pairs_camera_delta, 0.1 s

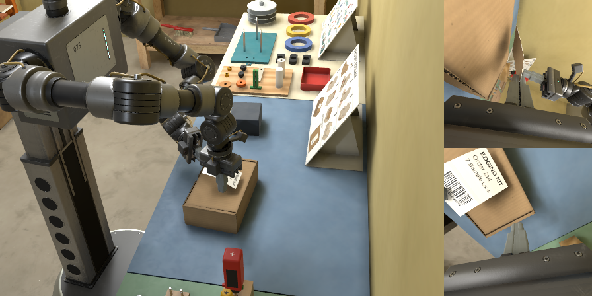R 1 111 1407, 5 79 61, 83 30 -47, 0. L -44 48 1533, 53 59 -61, 11 -76 -64, 0. Base. Camera 1103, -6 -79 -61

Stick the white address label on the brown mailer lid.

R: position x=+0 y=+0 z=+0 grip=+1 | L: position x=+0 y=+0 z=+0 grip=-1 | base forward=+0 left=+0 turn_left=+0.0
